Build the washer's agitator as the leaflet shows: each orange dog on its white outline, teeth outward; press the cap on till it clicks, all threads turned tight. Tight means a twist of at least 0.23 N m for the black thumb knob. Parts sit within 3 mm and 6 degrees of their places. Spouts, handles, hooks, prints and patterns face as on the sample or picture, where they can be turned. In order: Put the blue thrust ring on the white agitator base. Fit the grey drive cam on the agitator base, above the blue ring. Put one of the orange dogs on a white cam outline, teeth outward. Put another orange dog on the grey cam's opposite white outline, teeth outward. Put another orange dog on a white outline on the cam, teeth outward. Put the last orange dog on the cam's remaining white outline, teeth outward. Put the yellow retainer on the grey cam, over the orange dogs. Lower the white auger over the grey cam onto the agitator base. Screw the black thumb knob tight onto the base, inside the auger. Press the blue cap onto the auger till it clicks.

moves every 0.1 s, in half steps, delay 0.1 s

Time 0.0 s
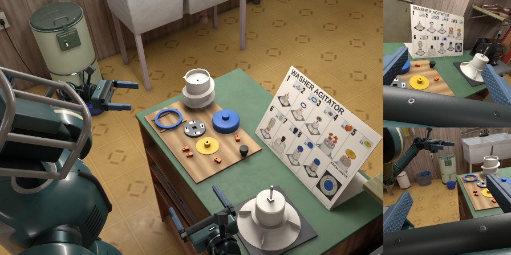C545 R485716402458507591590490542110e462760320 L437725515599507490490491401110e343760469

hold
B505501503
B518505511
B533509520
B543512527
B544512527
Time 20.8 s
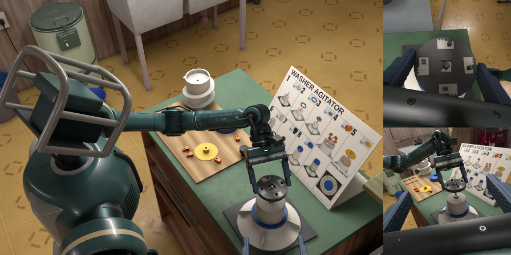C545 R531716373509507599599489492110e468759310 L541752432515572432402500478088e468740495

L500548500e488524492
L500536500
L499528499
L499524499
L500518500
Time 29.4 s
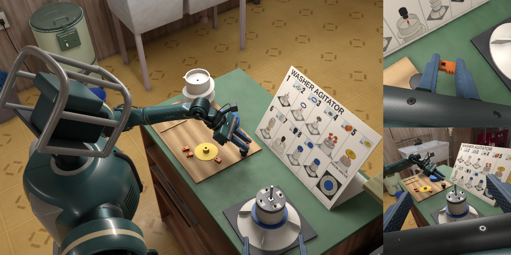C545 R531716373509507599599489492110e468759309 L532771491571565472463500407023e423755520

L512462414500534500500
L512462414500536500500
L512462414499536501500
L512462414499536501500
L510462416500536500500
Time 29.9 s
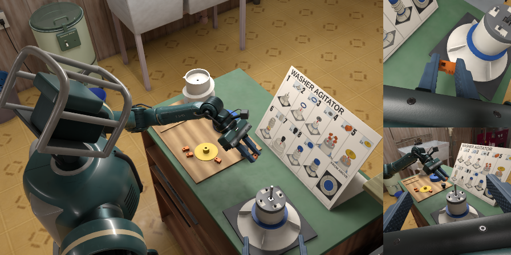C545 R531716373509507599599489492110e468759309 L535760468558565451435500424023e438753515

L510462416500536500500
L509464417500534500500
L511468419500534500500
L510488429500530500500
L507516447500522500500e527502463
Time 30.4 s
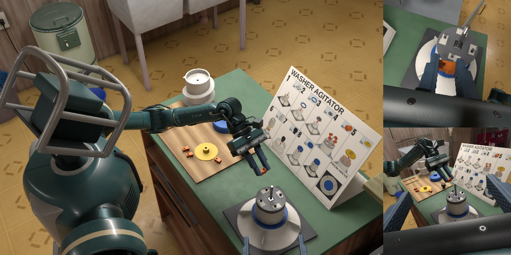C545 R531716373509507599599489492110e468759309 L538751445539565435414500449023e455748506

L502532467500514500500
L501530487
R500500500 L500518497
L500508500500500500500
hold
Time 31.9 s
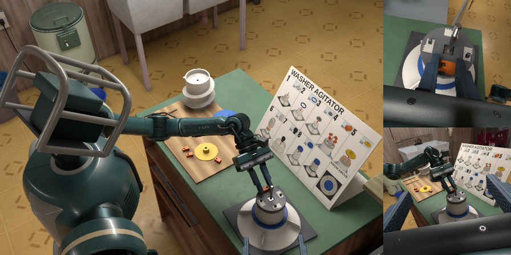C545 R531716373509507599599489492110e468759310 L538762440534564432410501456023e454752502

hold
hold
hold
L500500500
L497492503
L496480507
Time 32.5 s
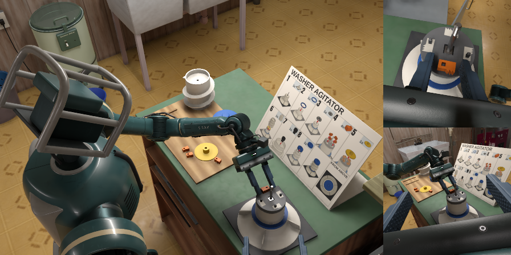C545 R531716373509507599599489492110e468759310 L538762440534564431410501456038e453752502

L490464518
L479458530
L461482551501500501500
L445512569503500503500
L434530578504500504500e428514548
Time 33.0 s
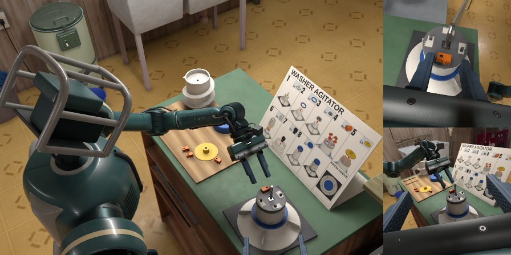C545 R531716373509507599599489492110e468759310 L532756448534565432410501456038e447751511

L433532579
L434532578503502503500
L434532578503502503500
L434532578503500503500
L434532578503500503500
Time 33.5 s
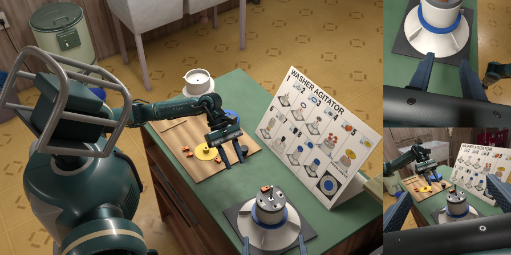C545 R531716373509507599599489492110e468759309 L514764470532568434410501456038e424751523

L434532581504500504500
L434532581
L434532578503500503500e419472522
L434532578504500501500e423470518
L434530578506500502500
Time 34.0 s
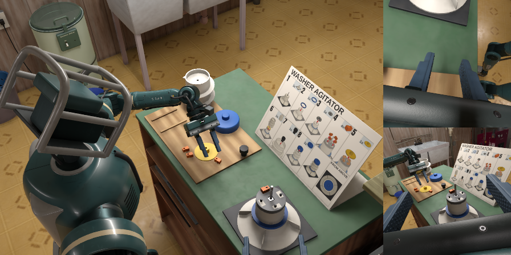C545 R531716373509507599599489492110e468759309 L496773491531571436410500456038e402743531

L434530578504500504500
L434532578503500503500
L435532576503500503500
L443526567503500503500
L455522554503500503500e470484498
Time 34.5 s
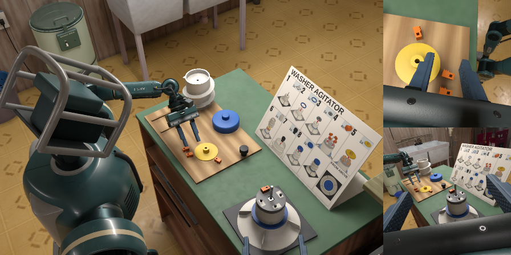C545 R531716373509507599599489492110e468759309 L478781512530573439410500456038e387732534

L470516537
L480510522501500501500
L491504510
L497502503
hold
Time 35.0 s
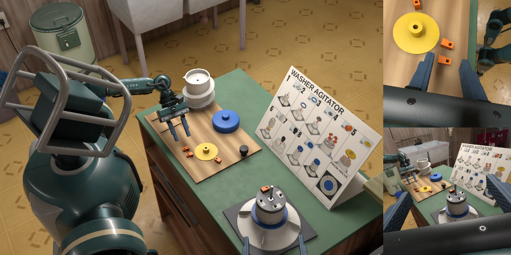C545 R531716373509507599599489492110e468759309 L472783519530574440410500456038e384731533

hold
L503510497
L504520493
L505530488
L506536487
L506536487
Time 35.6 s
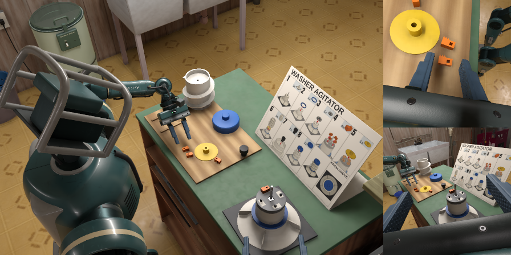C545 R531716373509507599599489492110e468759309 L473788517530574440410500456038e385735532

L506528490
L504522493
L502518494
hold
hold
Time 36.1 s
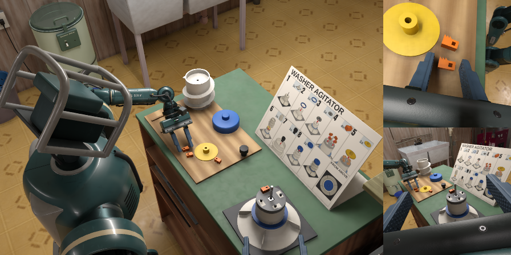C545 R531716373509507599599489492110e468759309 L474795515530574440410500456038e386738530

L500500500
hold
L500500500500500500482
hold
hold
hold
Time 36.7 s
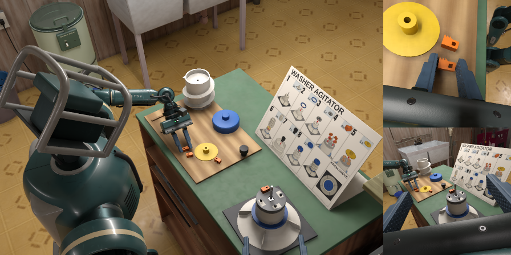C545 R531716373509507599599489492110e468759309 L474795515530574440410500456024e386738530

hold
L500490500
L501476499
L505458494
L512446484
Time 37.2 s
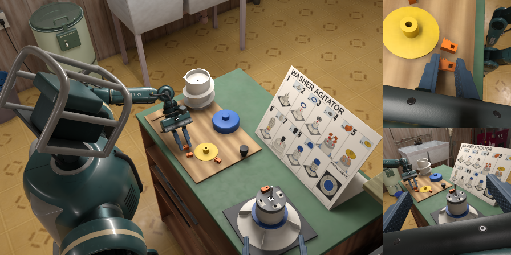C545 R531716373509507599599489492110e468759309 L475790515530574440410500456023e386736532

L530444460
L551448436
L562452424
L563452422
L562452421
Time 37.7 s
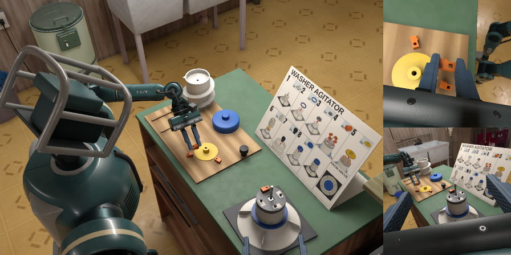C545 R531716373509507599599489492110e468759309 L487776498529575440410500456023e396738533

L563452422
L563452422
L562452421
L562452421e595526471
L562452421500502500500e597522466
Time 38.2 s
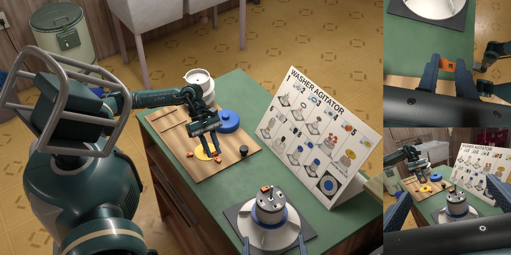C545 R531716373509507599599489492110e468759309 L504764477529575440410500456023e419746528

L562454421
L562454421
L563452422
L563452422
L560452423
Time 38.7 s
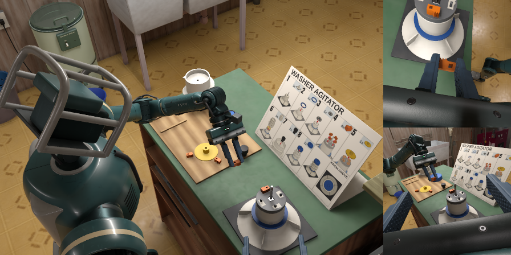C545 R531716373509507599599489492110e468759309 L521751456528575440410499457023e446746517

L560452423
L562452421
L562454421
L562464421e568468432
L562482424e557474430
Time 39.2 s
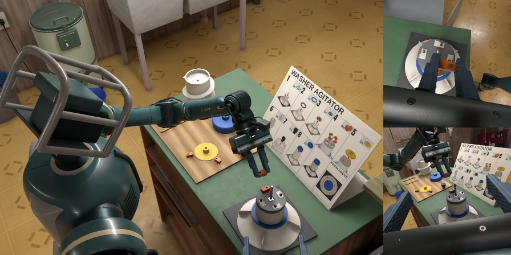C545 R531716373509507599599489492110e468759309 L538739434528575440410499457023e467737501

L546524442
L529562464
L513580488499500499500
L505574497
L500556500
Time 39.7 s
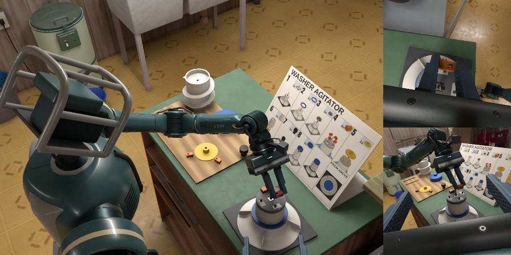C545 R531716373509507599599489492110e468759309 L545753425528575440410499457023e469740493

L499534501
L499516501
hold
hold
hold
L501506501
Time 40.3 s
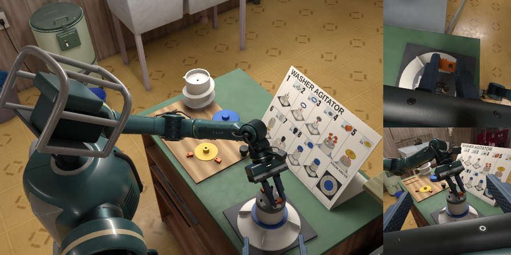C545 R531716373509507599599489492110e468759309 L545757425529574440410500457023e468743493

L501512501
L500516500
L499516501
L499516501
L500516500
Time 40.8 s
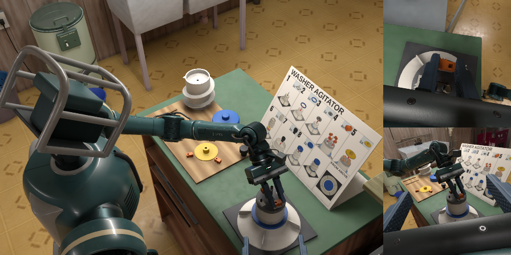C545 R531716373509507599599489492110e468759309 L545761426529574440410500457023e466744493

L501508499
hold
hold
L500500500500500500515
hold
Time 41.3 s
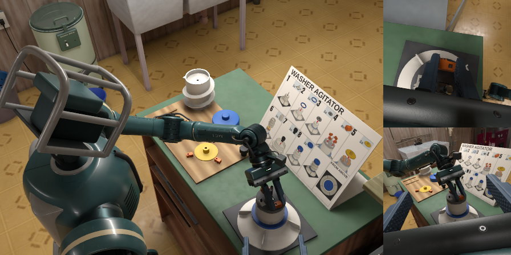C545 R531716373509507599599489492110e468759309 L545762426529574440410500457029e466744493

hold
hold
hold
L497490503
L498478506
L498454509
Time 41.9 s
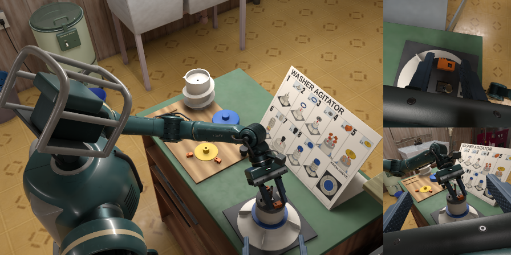C545 R531716373509507599599489492110e468759309 L545760426529574440410500457038e467744493

L494440513e509482508
L478450537500494500500
L463476563500488500500
L454508582500484500500
L451534585500482500500
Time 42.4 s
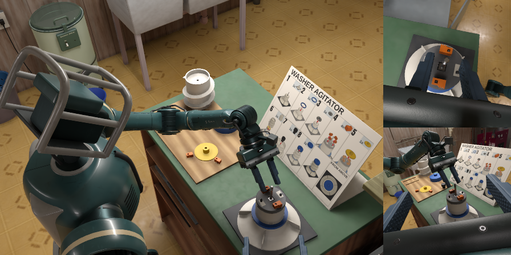C545 R531716373509507599599489492110e468759309 L538751439534574442413500450038e461744503

L450546587500482500500
L450548587500484500500e413530554
L450546587500482500500
L450546587499482501500
L449546588499482501500
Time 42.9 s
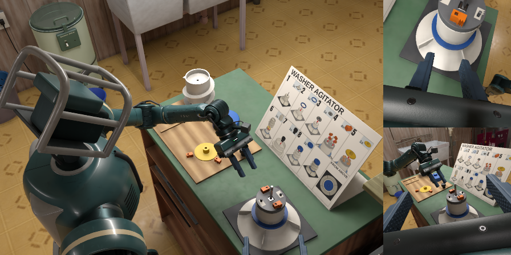C545 R531716373509507599599489492110e468759309 L524764462543574449423500436038e436750519

L449546588501482501500
L450546587501482501500
L450546587500482500500
L449546588500482500500
L451544585500484500500e415474521
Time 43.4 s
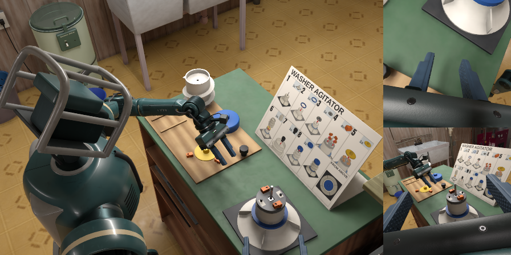C545 R531716373509507599599489492110e468759309 L510776486551574457435500424038e410747529

L457538576500486500500e429474514
L464534565500486500500
L474524544501490501500
L485514526501494501500
L495506512
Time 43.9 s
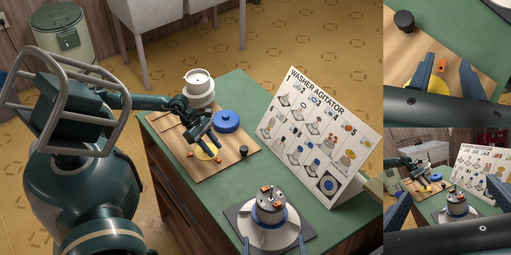C545 R531716373509507599599489492110e468759309 L502783501555575463443500417038e397741531

L499502504
hold
hold
L503510497500500500485
L505520494
L511532491
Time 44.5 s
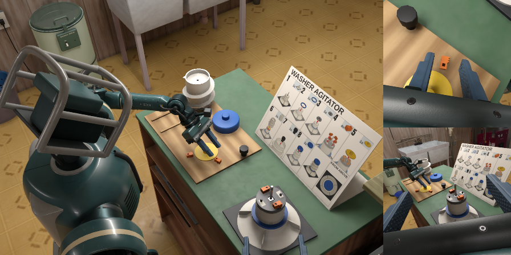C545 R531716373509507599599489492110e468759309 L502785501555575463444500417031e397742531

L512538489
L511534491
L508528494
L508522497
L507518495
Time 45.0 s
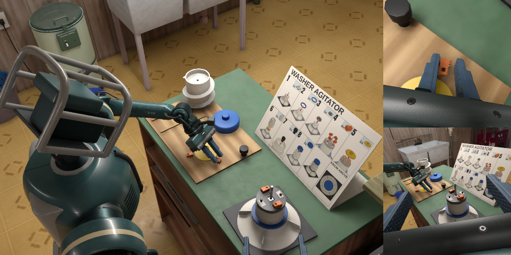C545 R531716373509507599599489492110e468759309 L505794499555575463444500417023e400747528

L503510497
hold
hold
hold
L500500500499500501489
hold
